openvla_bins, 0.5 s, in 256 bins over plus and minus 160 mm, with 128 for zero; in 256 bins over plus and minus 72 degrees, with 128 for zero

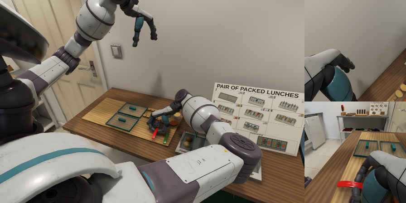R 22 176 963, -19 98 11, -88 -22 42, 3, tips 25 40 133, 27 73 135, 9 55 84. L -37 -314 864, 6 82 57, -66 46 -59, 119, tips 22 14 152, 30 -130 154, 6 -130 154. Base. Camera 716, -6 -82 -57

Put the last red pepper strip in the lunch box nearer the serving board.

128 121 123 128 128 128 0 128 128 128 128 128 128 128 128 128 128 128 128 128 128 128 255 128 128 128 128 128 128 128 128 128 128 128 128
